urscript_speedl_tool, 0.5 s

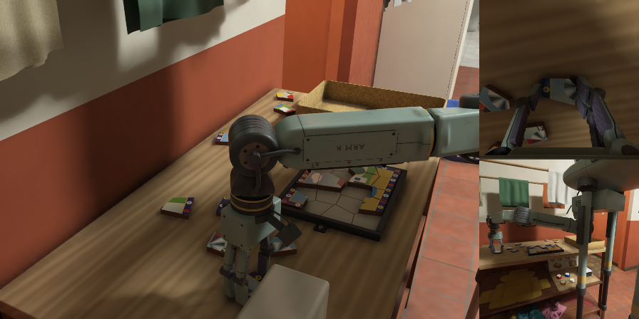R 18 536 594, 0 100 0, -65 0 -76, 58. Base. Camera 560, 0 47 88, 100 0 0

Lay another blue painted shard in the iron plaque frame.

speedl(in_tool([-0.009, -0.051, -0.067, 0.00, 0.00, 0.52]), a=5)
rq_move(144)
set_base([0.000, 0.000, 0.000])
